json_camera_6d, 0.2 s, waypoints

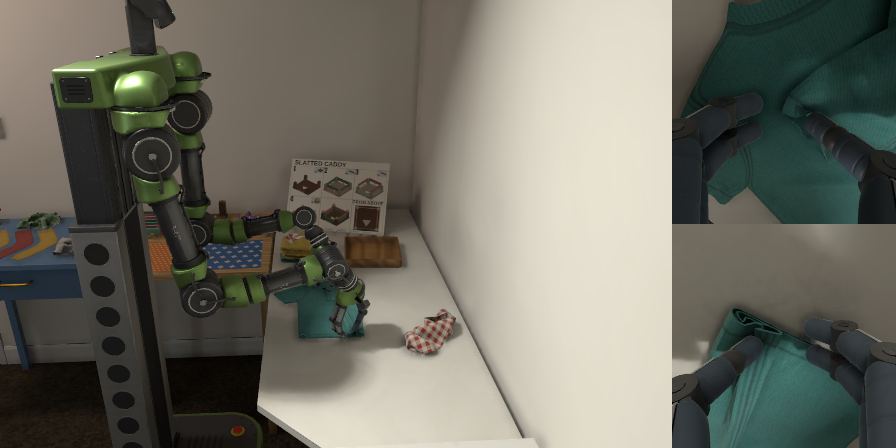R 36 301 1595, -4 94 35, -79 18 -58, 31, tips 0 -25 146, 12 23 147, -12 24 147. L -44 201 1832, -2 92 39, 85 23 -48, 32, tips 0 25 146, 12 -24 147, -12 -24 147. Base. Camera 914, 0 -92 -38
{"right": {"position": [0.036, 0.301, 1.595], "rotation": [0.607, 0.298, -0.736, -0.794, 0.182, -0.580], "gripper": 0.031, "thumb": [0.000, -0.025, 0.146], "index": [0.012, 0.023, 0.147], "middle": [-0.012, 0.024, 0.147]}, "left": {"position": [-0.044, 0.201, 1.832], "rotation": [0.531, -0.323, 0.783, 0.847, 0.225, -0.482], "gripper": 0.032, "thumb": [0.000, 0.025, 0.146], "index": [0.012, -0.024, 0.147], "middle": [-0.012, -0.024, 0.147]}, "base": [0.000, 0.000, 0.000]}

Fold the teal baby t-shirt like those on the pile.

{"right": {"position": [0.028, 0.300, 1.593], "rotation": [0.628, 0.294, -0.721, -0.773, 0.131, -0.620], "gripper": 0.033, "thumb": [0.000, -0.026, 0.146], "index": [0.012, 0.025, 0.147], "middle": [-0.012, 0.024, 0.147]}, "left": {"position": [-0.058, 0.199, 1.834], "rotation": [0.553, -0.316, 0.771, 0.830, 0.295, -0.474], "gripper": 0.033, "thumb": [0.000, 0.026, 0.146], "index": [0.012, -0.024, 0.147], "middle": [-0.012, -0.024, 0.147]}, "base": [0.000, 0.000, 0.000]}
